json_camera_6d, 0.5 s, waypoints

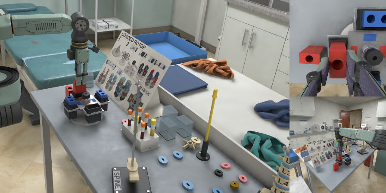R -275 -74 1424, -9 87 49, 53 46 -71, 26. Base. Camera 788, 8 -87 -48
{"arm": {"position": [-0.275, -0.074, 1.424], "rotation": [0.844, -0.195, 0.501, 0.529, 0.458, -0.714], "gripper": 0.026}, "base": [0.000, 0.000, 0.000]}

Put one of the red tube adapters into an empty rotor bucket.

{"arm": {"position": [-0.280, -0.040, 1.443], "rotation": [0.844, -0.196, 0.499, 0.529, 0.458, -0.714], "gripper": 0.018}, "base": [0.000, 0.000, 0.000]}
